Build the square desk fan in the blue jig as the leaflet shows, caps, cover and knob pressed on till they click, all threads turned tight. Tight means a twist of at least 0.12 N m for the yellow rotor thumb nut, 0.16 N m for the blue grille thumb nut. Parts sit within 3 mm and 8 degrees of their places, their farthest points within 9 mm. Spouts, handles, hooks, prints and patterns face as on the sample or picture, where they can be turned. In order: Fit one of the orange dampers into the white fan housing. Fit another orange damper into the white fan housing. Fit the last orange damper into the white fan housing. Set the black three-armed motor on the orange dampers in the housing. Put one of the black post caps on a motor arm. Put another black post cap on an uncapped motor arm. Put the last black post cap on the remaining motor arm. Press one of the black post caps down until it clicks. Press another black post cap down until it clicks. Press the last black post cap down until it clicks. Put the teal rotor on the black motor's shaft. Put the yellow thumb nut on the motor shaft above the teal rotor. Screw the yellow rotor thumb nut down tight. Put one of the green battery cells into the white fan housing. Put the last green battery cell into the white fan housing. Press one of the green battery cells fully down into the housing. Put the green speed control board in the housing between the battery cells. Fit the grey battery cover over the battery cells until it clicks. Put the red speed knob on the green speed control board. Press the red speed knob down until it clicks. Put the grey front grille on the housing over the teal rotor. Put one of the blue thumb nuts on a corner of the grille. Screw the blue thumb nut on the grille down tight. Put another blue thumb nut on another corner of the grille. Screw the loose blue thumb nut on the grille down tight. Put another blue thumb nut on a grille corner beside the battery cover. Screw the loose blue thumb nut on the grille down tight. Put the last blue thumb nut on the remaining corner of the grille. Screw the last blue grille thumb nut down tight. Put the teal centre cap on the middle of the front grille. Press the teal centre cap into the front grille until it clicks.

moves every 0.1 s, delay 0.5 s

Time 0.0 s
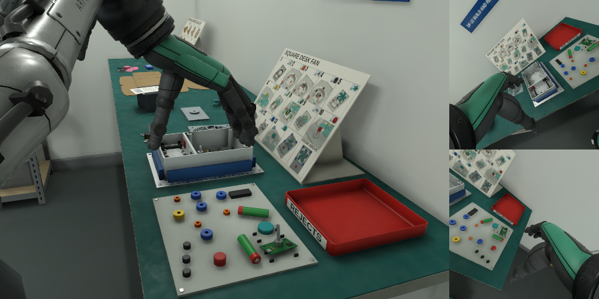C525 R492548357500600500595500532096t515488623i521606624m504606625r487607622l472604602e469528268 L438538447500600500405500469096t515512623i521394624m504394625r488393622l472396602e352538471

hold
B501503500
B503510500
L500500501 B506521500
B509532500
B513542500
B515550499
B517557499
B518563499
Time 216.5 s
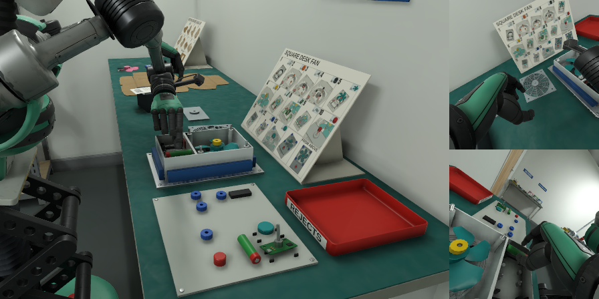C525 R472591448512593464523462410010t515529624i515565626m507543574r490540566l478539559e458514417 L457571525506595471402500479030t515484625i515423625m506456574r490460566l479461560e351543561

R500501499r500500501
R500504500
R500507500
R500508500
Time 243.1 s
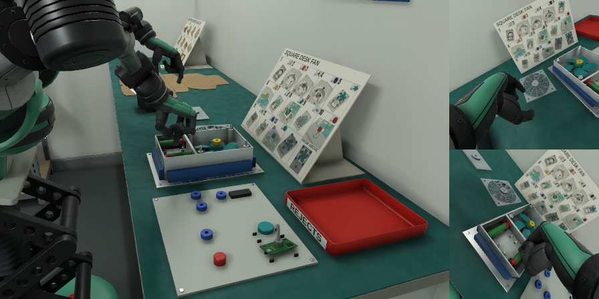C525 R471591449498600500582501557000t521544580i518546624m506543574r490540566l478538560e459512354 L457570525506595471402500479030t515484625i515423625m506456574r490460566l479461560e351542561

hold
hold
R500501500
R500503501
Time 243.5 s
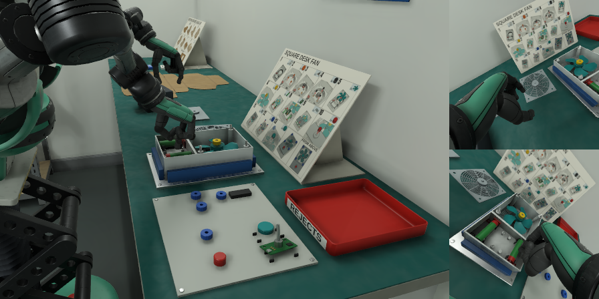C525 R472592446498600500591501541000t521544580i518546624m506543574r490540566l478538560e459511356 L457570525506595471402500479030t515484625i515423625m506456574r490460566l479461560e351543561

R500507501
R500509500
R500512500
R500513500
R500514499i499502501
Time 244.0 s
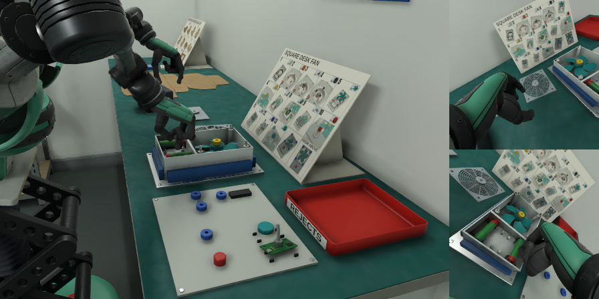C525 R472592446499600500591501541000t521544580i518546624m506543574r490540566l478538560e459511357 L457570525506595471402500479030t515484625i515423625m506456574r490460566l479461560e351543561

R500513499t500501500
R500511499
Ri499506502
hold
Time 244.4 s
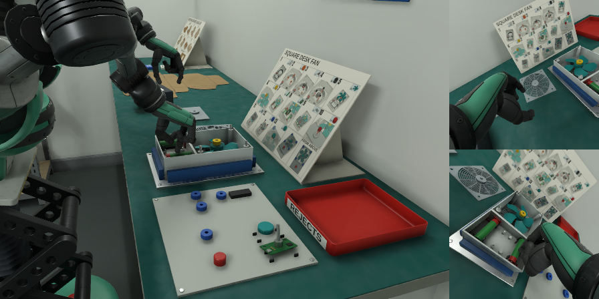C525 R472595446499600500591501541000t521544580i518544623m506543574r490540566l478538560e461513358 L457570525506595471402500479030t515484625i515423625m506456574r490460566l479461560e351543561

hold
Ri498508503
hold
R498505497i498509503
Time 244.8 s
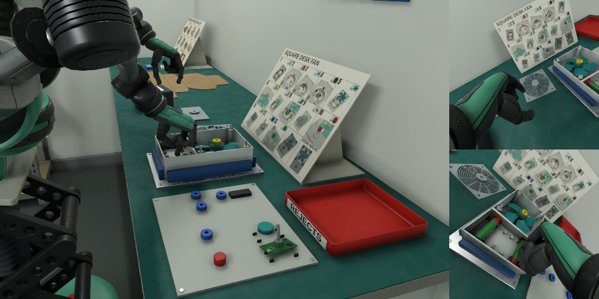C525 R473597447499600501591500541000t521544580i518542622m506543574r490540566l478538560e461513359 L457571525506595471402500479030t515484625i515423625m506456574r490460566l479461560e351543561

R498501497i498511504
R499492498i498512503
R501483499e493490495
R500475500i499504501e491488492
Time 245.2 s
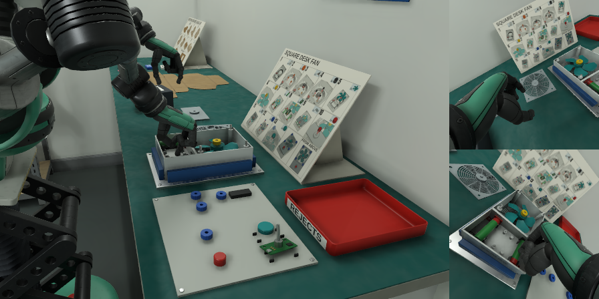C525 R473597447499600501591500541000t521544580i518542622m506543574r490540566l478538560e462513359 L457570525506595471402500479030t515484625i515423625m506456574r490460566l479461560e351543561

R499474500i500499500e491490493
R499480500i500498499e494494493
R500488500i500498499e496496497
Re498497498
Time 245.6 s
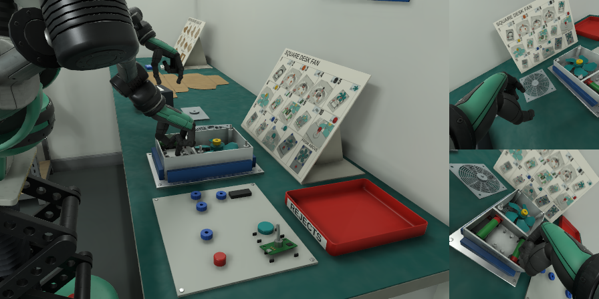C525 R472595446498600500591501541000t521544580i517550625m506543574r490540566l478538560e460512357 L457571525506595471402500479030t515484625i515423625m506456574r490460566l479461560e351543561

Ri500498500
R500500500
hold
Ri500501500
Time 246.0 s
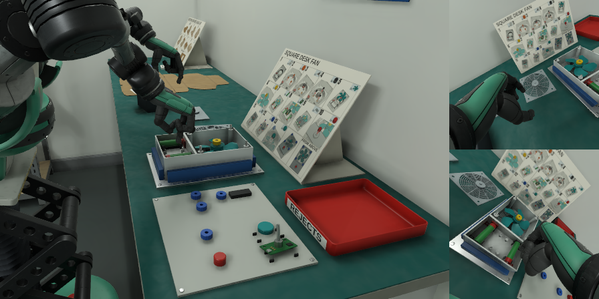C525 R472586446499600500591501541000t521544580i517549625m506543574r490540566l478538560e458509355 L457570525506595471402500479030t515484625i515423625m506456574r490460566l479461560e351543561

hold
Ri500502501
Rt500500508i499509503
Rt498491529i497527504
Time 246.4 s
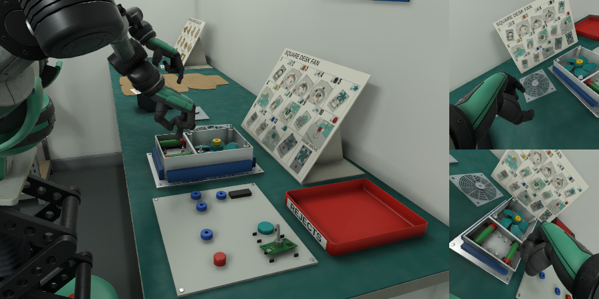C525 R472585446499600500591501541000t521544580i517547624m506543574r490540566l478538560e457509355 L457570525506595471402500479030t515484625i515423625m506456574r490460566l479461560e351543561

Rt496467542i498544501
Rt495449533i499547497l501501500
Rt496454514i500534495
Rt498473500
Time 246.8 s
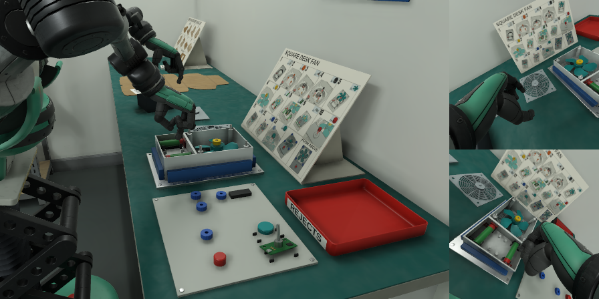C525 R472585446499600500591501541000t521544580i517548624m506543574r490540566l478538560e457509355 L457570525506595471402500479030t515484625i515423625m506456574r490460566l479461560e351543561

Rt499489498
hold
hold
R504500495500501500500t500502501i500497501
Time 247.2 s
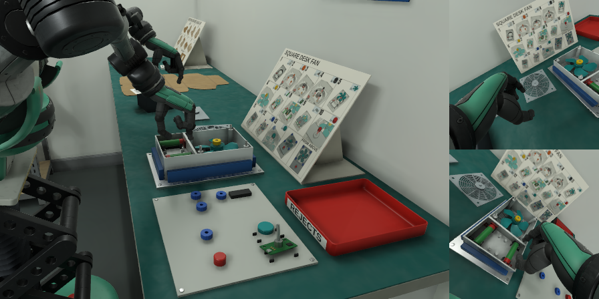C525 R472585446499600500591501541035t517516623i515587628m506543574r490540566l478539560e457509355 L457570525506595471402500479030t515484625i515423625m506456574r490460566l479461560e351543561

R509501489500504499500t500508501i500492501
R516502479499507498500t500511501i500488501e499515482
R522504471499511498500t500513501i500490500e497518477
R530505462498514497500e496527471
R535506455497517496500t500505499i500493499e493527471
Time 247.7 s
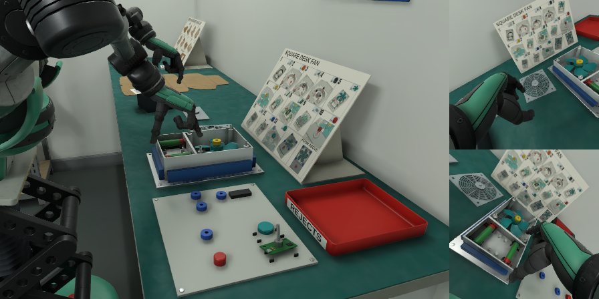C525 R472585446499600500591501541071t515488623i515604624m506543574r490540566l478539560e457509355 L457570525506595471402500479030t515484625i515423625m506456574r490460566l479461560e351543561

R538507452497518496500t500503498i500489499e491527473
R538507452497518496500t500508499i500489500e490526475
R538507452496518497500t500511500i500488500e490520479
R539507451496518497500t500512500i500488500e492522485
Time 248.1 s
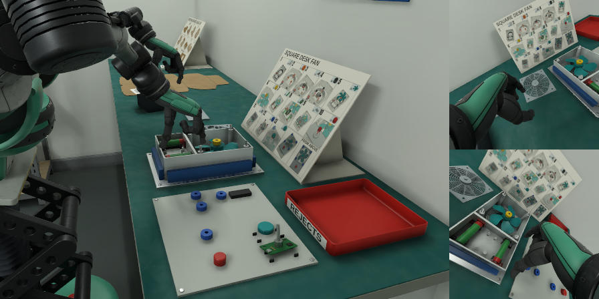C525 R478586439500600499595500533054t515498626i515591626m506543574r490540566l478539560e456514349 L457570525506595471402500479030t515484625i515423625m506456574r490460566l479461560e351543561

R539506452496518497500t500511500i500490500
R539507452496518497500t500509500i500495500
R538506454495518497500i500499500
R536506456495517497500t501505499i501492498m500500499r500500499l500500499
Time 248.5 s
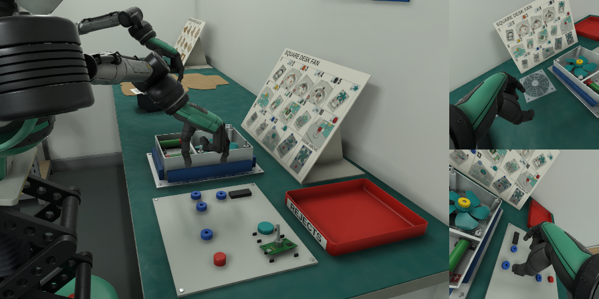C525 R495589418505600495600495506038t515508624i515579625m506543574r490540566l478539560e452527335 L457570525506595471402500479030t515484625i515423625m506456574r490460566l479461560e351542561

R532505463496515497500t500501500i500499500m500501500r500500499l501500500
R526504470497512498500t500501500m500500501
R517502480498508499500t501511498i501492498m500500499r500500499l500500499
R509501488499504499500t500502500i500501500m500500501r500500501l500499500
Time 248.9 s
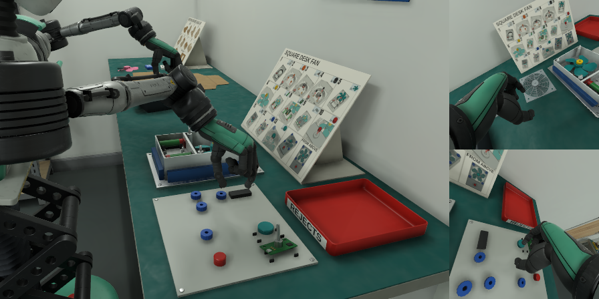C525 R509591401506599489598492484021t515520624i515569625m506543574r490540566l478539560e449532331 L457571525506595471402500479030t515484625i515423625m506456574r490460566l479461560e351542561

R504500495t500506499i500495499m500500499r500501500l500500499
Rt499496501i499506501m500500501r500500501l500500501
hold
hold
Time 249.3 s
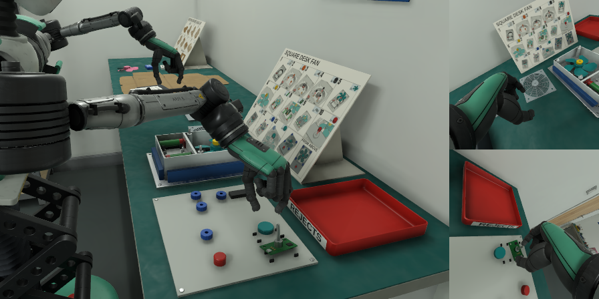C525 R522594385506598483593488464016t515524624i515567625m506544574r490540566l479539560e450534331 L457570525506595471402500479030t515484625i515423625m506456574r490460566l479461560e351542561

hold
hold
R499502500499500500500
R500505500
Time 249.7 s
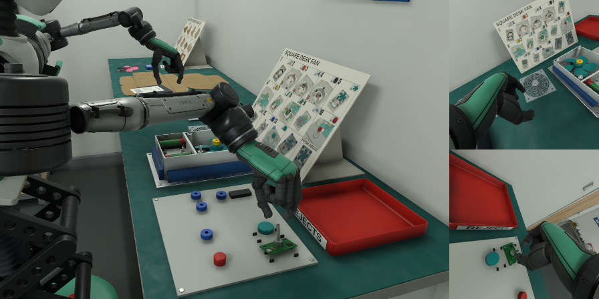C525 R525594381506598482591487461009t515529624i516563624m506543574r490540566l479539559e450534331 L457570525506595471402500479030t515484625i515423625m506456574r490460566l479461560e351542561

R500511499
R501515498500501500500
R500519497
R501519497
R501517497
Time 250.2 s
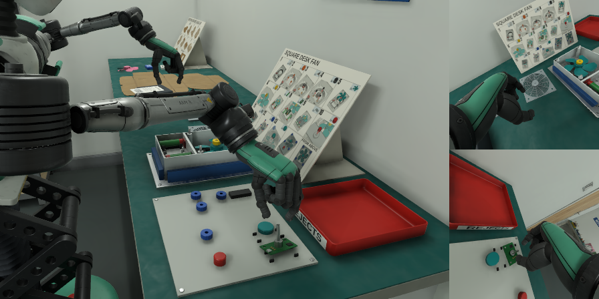C525 R525594381506598481591487461014t515526624i515567625m506544574r490540566l478539560e450534331 L457570525506595471402500479030t515484625i515423625m506456574r490460566l479461560e351542561

R501513497
R500509498
R500505499
hold
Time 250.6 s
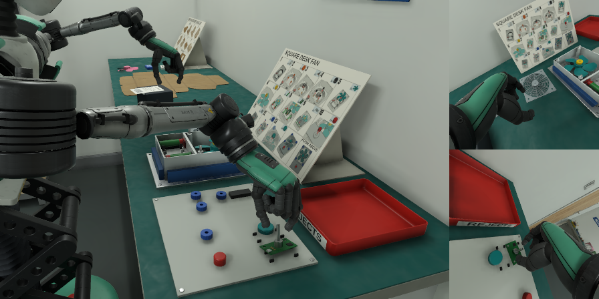C525 R525601381506598481591487460014t515526624i515567625m506544574r490540566l478539560e451536332 L457570525506595471402500479030t515484625i515423625m506456574r490460566l479461560e351542561

hold
hold
Rt500505500i500497500
hold
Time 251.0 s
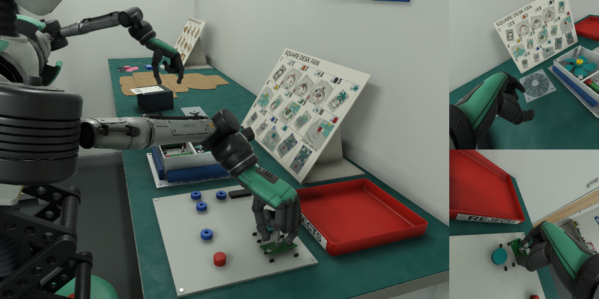C525 R526606380506598481591487460014t515526624i515567625m506544574r490540566l478539560e451537332 L457570525506595471402500479030t515484625i515423625m506456574r490460566l479461560e351542561

Rt500505500i500497500
Rt500504500i500497500
Rt500504500i500497500
Rt500504500i500497500
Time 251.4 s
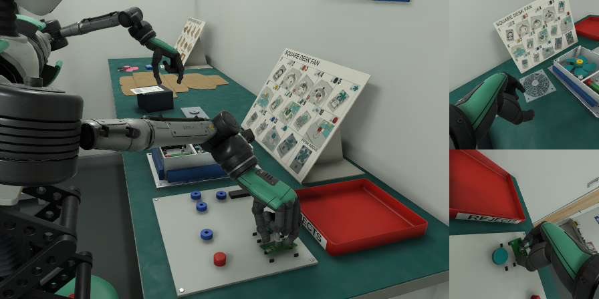C525 R526607380506598481591487460014t515526624i515567625m506544574r490540566l478539560e451538332 L457570525506595471402500479030t515484625i515423625m506456574r490460566l479461560e351542561

Rt500504500i500496500
Rt500501500i500499500
Rt500504498i500496498m500500499r500500499l501500499
Rt501508497i501493497m500500497r500500497l501500497
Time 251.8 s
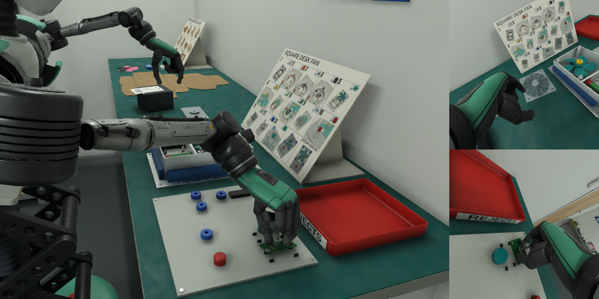C525 R526607380506598481591487460007t515532624i515564625m506543574r490540566l478539560e451538332 L457570525506595471402500479030t515484625i515423625m506456574r490460566l479461560e351542561

R500499499i501493498
R500497499m500500497r500500497l501500497
R499493501m500500497r500500497l501500497
R497489504i501493498m500500497r500500497
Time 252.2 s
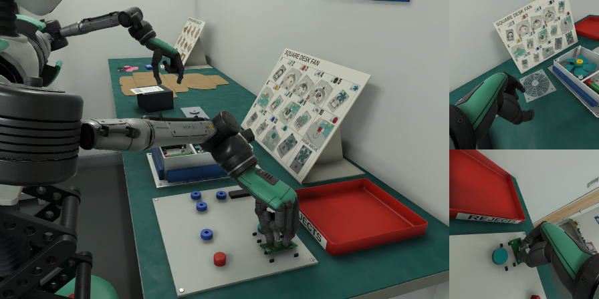C525 R526606380506598481591487460004t515534624i515562625m506544574r490540566l479539560e451538332 L457570525506595471402500479030t515484625i515423625m506456574r490460566l479461560e351542561

R492485511m500500497r500500497l500500498
R486482520501501500500m500500497r500500497l500500498
R478481530502502501500
R471482540504502501500m500500497r500501498l500501498
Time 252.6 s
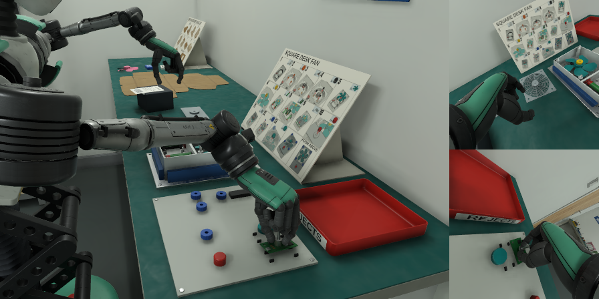C525 R526606379506598481591487460002t515535624i515561625m507544571r490540563l479539556e451538332 L457570525506595471402500479030t515484625i515423625m506456574r490460566l479461560e351542561

R466484547504502501500
R463485551504503502500t500507498m500500497r500501498e519488525
R462485552504503502500e521485533
R462484553504503502500m500501498r499501499l500501499e521485537
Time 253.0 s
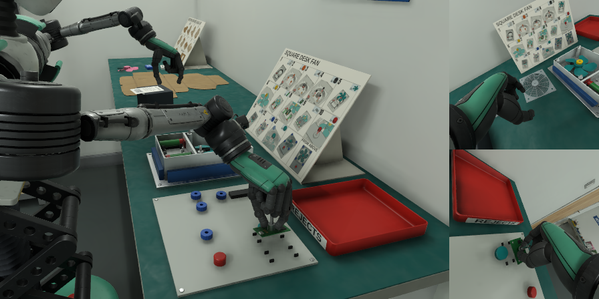C525 R522600385506598482591487460002t515535624i515561625m507544567r490540559l479539554e452536332 L457570525506595471402500479030t515484625i515423625m506456574r490460566l479461560e351542561

R462484553504503502500e520486539
R461485552504503502500e518485542
R461486553505503501500r500502499e512475549
R461487553505503501500e506465553
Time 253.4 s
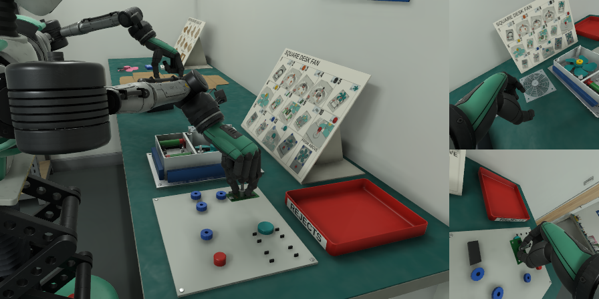C525 R508593404504599487589491456003t515535624i515561625m507544564r491541557l479540552e457533340 L457571525506595471402500479030t515484625i515423625m506456574r490460566l479461560e351543561

R462491553504503502500e501465557
R463495552504503502500e499475557
R465504548504502501500e501491552
R470512540504502501500e502503544
